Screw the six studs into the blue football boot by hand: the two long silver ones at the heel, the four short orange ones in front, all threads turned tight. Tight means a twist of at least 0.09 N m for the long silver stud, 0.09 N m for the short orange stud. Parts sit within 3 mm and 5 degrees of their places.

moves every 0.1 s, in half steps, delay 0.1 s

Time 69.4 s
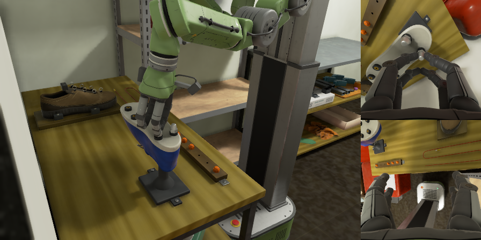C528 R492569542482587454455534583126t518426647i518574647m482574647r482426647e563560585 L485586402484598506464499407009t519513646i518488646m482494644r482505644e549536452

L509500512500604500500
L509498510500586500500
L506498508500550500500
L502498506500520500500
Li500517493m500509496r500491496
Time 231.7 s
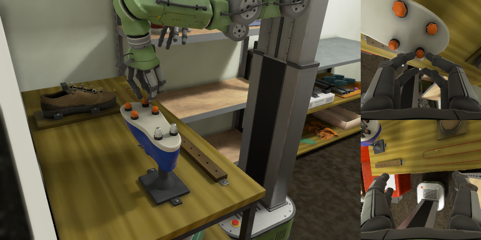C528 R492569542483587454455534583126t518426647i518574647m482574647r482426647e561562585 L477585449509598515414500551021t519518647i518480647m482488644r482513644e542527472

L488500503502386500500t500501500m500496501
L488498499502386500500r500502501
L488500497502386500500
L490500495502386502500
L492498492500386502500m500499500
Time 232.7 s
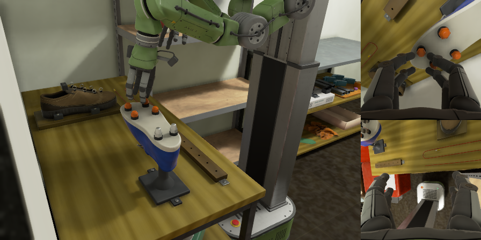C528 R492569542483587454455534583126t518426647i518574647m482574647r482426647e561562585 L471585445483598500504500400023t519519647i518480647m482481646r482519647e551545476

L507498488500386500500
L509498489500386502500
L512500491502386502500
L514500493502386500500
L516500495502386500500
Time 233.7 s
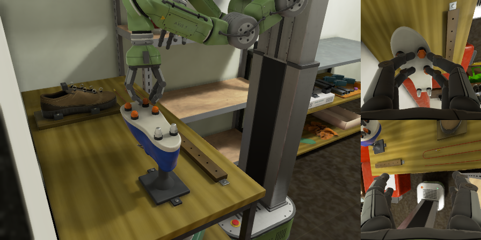C528 R492569542482587454455534583126t518426647i518574647m482574647r482426647e561562585 L477586442506598484592500540023t519519647i518480647m482480646r482519647e544544477

L510504505502426500500
L506502504500458500500
hold
hold
hold
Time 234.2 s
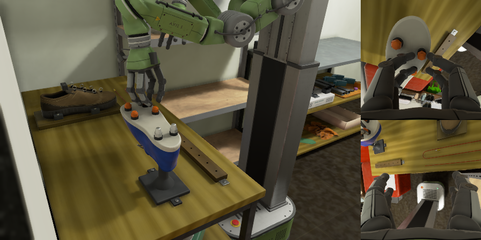C528 R492569542483587454455534583126t518426647i518574647m482574647r482426647e561562585 L479587443514598490557500582023t519519647i518480647m482480646r482519647e541542475

Lt500494500i500506500m500504500r500495500
L504498502500504500500
L502498500500510500500t500494500i500506500m500504500r500495500
L502498498500516500500t500500499i500501500m500504501r500496500
L500500498500532500500m500504500
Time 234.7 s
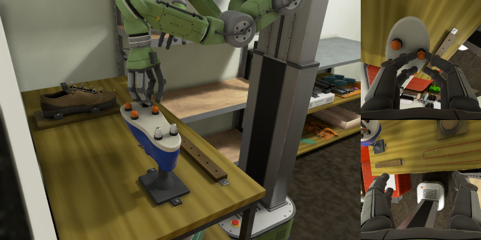C528 R492569542483587454455534583126t518426647i518574647m482574647r482426647e561562585 L479587443514598489561500579014t519515647i518485647m482484646r482514647e541543476

L498500496500552500500t500494498i500507497m500504498r500495498
L494498494500578500500t500488497i500516494m500511495r500488495
L490498495500598502500t500483494i500523490m500517492r500482491
L490498497498608502500t500483493i500523490m500515493r500485492
L488498499498608500500t500483492i500522490
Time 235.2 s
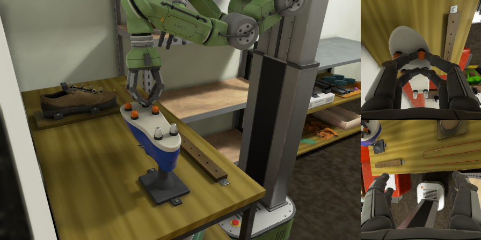C528 R492569542483587454455534583126t518426647i518574647m482574647r482426647e561562585 L477587442504599484596500528011t519514647i518487647m482493643r482505643e544544477

L486498501498610500500
L486498505500610500500t500484493m500511495
L488498507500610500500i500521490m500511494r500489494
L490498509500610500500
L491498511498610500500
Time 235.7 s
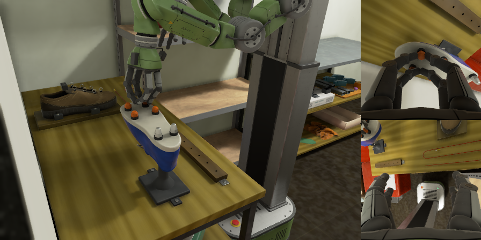C528 R492569542483587454455534583126t518426647i518574647m482574647r482426647e561562585 L473587442489599487576500435011t519514647i518487647m482493643r482505643e549547478

L493498512498610502500
L497498514500610500500
L499498514500610500500
L501498514500610500500
L503498514498612500500
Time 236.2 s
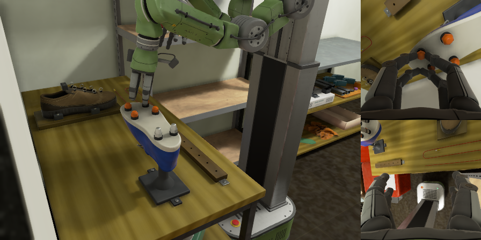C528 R492569542482587454455534583126t518426647i518574647m482574647r482426647e561562585 L472587446483598502488500401011t519513647i518486647m482493643r482504643e551546476

L507498514498610500500
L509498514500610500500
L511498511500610500500
L513498509500612500500
L514498505498612500500
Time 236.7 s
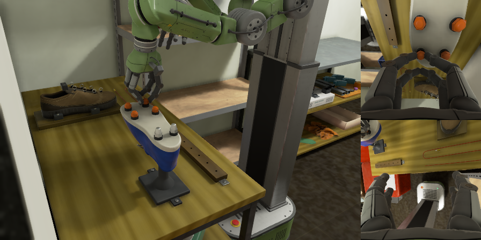C528 R492569542482587455455534583126t518426647i518574647m482574647r482426647e561562585 L474587449492598516410500456011t519513647i518486647m482493643r482504643e548540473

L514498503498612500500
L514498501498612500500
L514498499498610498500
L514498495498610498500i501522491m500510495r500490495
L512498493500610500500
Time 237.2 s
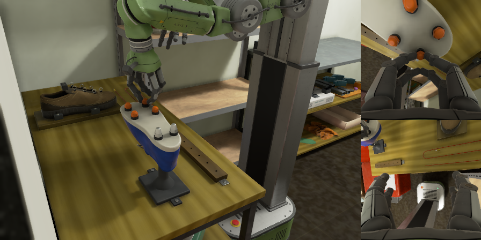C528 R492569542482587454455534583126t518426647i518574647m482574647r482426647e561562585 L478587449508599515414500551011t519513647i518485647m482493643r482504643e543532472

L510498491500600500500
L508498494498580500500t499486493i501521491
L504498496498548500500
Li501520491m500509496r500491496
L502498500t500486493i501522490m500510495r500490495
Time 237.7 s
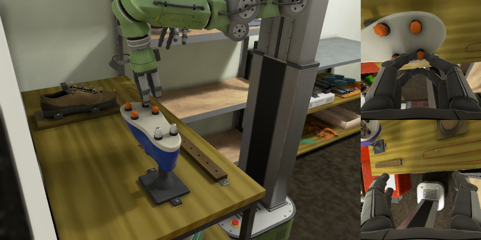C528 R492569542483587454455534583126t518426647i518574647m482574647r482426647e561562585 L479587447516599506465500594011t518512647i518485647m482493643r482505643e541526473

L502498500500500500500t501485493i501523490m500511495r500489495
Lr500489494
hold
Lt500488495i500518493m500509496r500491496
Lt500496499i500506498m500503499r500497499
L502496502500496500500t500501500i500499500m500499500r500501500
L502496502500486500500t500501500i500499500m500499500r500501500
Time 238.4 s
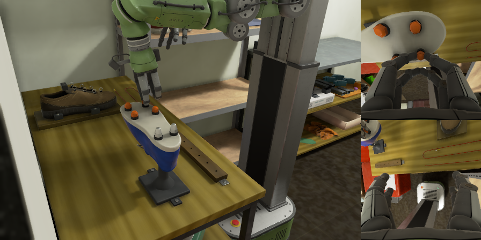C528 R492569542483587454455534583126t518426647i518574647m482574647r482426647e561562585 L480587447516599506465500594012t518513647i518485647m482493643r482505643e541525473

L500494504500470500500t500501500i500499500m500498500r500502500
L498492508500438500500t500502500i500498500m500498500r500502500
L495492510500406502500t500505499i500495499m500495500r500507500
L493494510502388502500t500504499i500497499m500493502r500509502
Re498502500 L490496509502386500500m500493502r500509502e516518495
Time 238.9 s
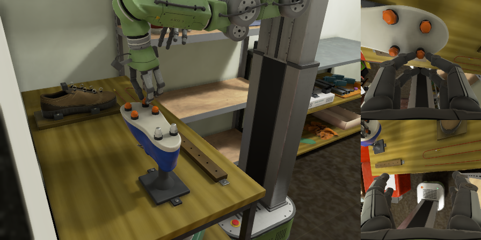C528 R491569542483587454455534583126t518426647i518574647m482574647r482426647e561562585 L478586448512599512429500571019t518517647i518482647m482490644r482509644e542528472

L490498505502384500500m500494502r500507502
L488498503500384500500i500501500
L488498501500384500500
L488498497502384500500
L490500495502384502500
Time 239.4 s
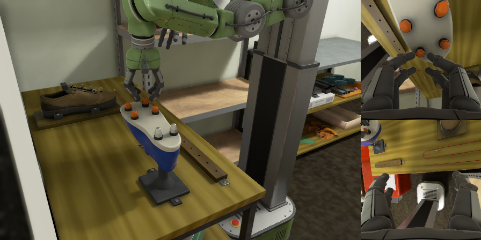C528 R492569542483587454455534583126t518426647i518574647m482574647r482426647e561563585 L475586449496599517403500476023t518519646i518480647m482482646r482518646e546536472

L492498492500384500500
L493498490500384500500
L495498488502386500500
L497500488502386502500
L501498486500384500500
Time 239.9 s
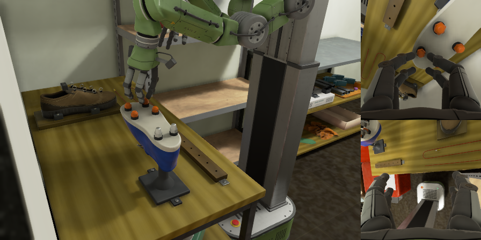C528 R492569542483587454455534583126t518426647i518574647m482574647r482426647e561563585 L472586447483598505471500404023t518519646i518481647m482482646r482519646e550543475

L505500488500384500500
L505498488500384500500
L509500487502384502500
L511498489502384502500
L514498493502386500500
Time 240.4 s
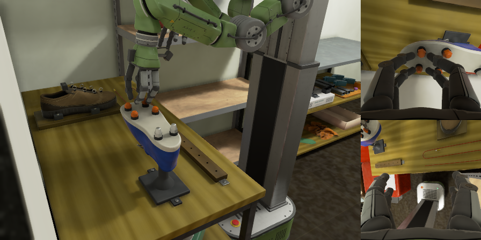C528 R492569542483587454455534583126t518426647i518574647m482574647r482426647e561563585 L473586443487598488567500426023t518519646i518481647m482481646r482519646e550546477

L516498495500386500500
L516500499500384500500
L516502503500384500500
L516502505502386500500
L516504505502388500500
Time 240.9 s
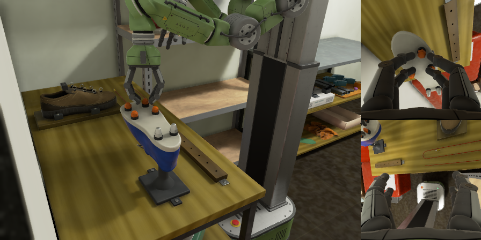C528 R492569542482587454455534583126t518426647i518574647m482574647r482426647e561563585 L476586442503598483598501520023t518519646i518481647m482481646r482519646e545545477

L512504505500404500500
L508504506500424500500
L506502506500458500500
L504500504500484500500
hold
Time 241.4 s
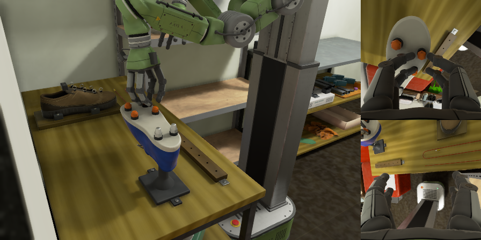C528 R491569542483587454455534583126t518426647i518574647m482574647r482426647e561563585 L479587443514598490558500582023t518519646i518481647m482481646r482519646e541543476

L502498500
Lt500498500i500503500m500501500r500499500
L502498500500504502500t500496500i500505500m500504500r500496500
L502498500500506502500t500496500i500505500
L502498500500510500500t500496500i500505500m500504500
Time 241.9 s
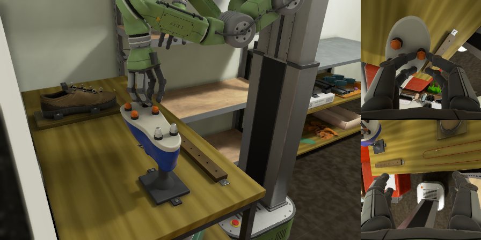C528 R492569542483587454455534583126t518426647i518574647m482574647r482426647e561563585 L479587443513599490558500581017t518517646i518484647m482483646r482517646e541543476

L500498498500516500500t500501500i500504500m500504501r500496501
L498498498500532500500t500501500i500500499
L498500496500550500500t500496499i500506498m500503499r500497499
L496500496500576500500t500489496i500513495m500510495r500490495
L492498496500598500500t500485494i500521491m500517491r500484491
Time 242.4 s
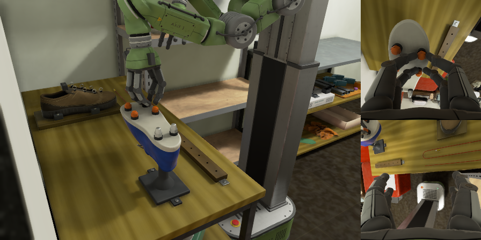C528 R492569542483587454455534583126t518426647i518574647m482574647r482426647e561563585 L478588442510599487579500561014t518516647i518486646m482489646r482512646e542543476

L490498497498610500500t500485494i500522490m500516492r500485492
L488498499498610500500t500485494i500523489
L488498501498610500500i500522490
L488498503500610500500
L490498507500610500500
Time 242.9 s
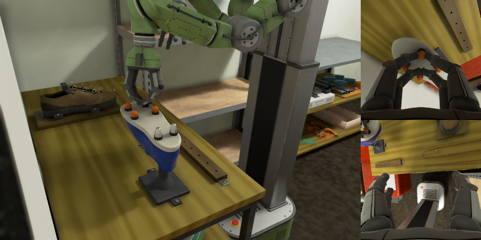C528 R492569542483587454455534583126t518426647i518574647m482574647r482426647e561563585 L474588442495598484595500469011t519515646i518487646m482495643r482506643e547547478

L490498509498612500500
L493498510498612500500
L495498510500610500500
L497498512500610500500
L499498512500610500500
